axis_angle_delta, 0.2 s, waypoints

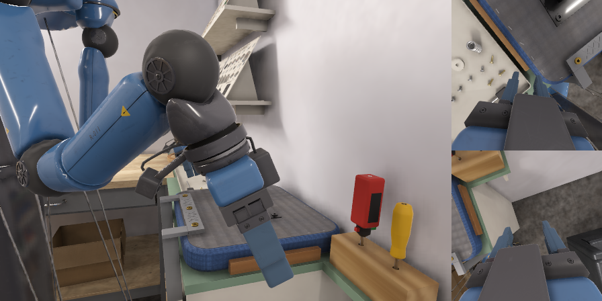R 549 -459 200, 42 4 -91, 10 -99 0, 64. L 396 233 108, 31 -26 -91, -56 -82 4, 34. Base. Camera 491 -733 368, 3 98 -17, 100 -3 1

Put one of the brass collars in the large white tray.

right position: 0.0 0.1 0.0
left position: -0.6 -4.5 0.7; rotation: 0.32 0.56 0.76 8.5
base: 0.0 0.0 0.0
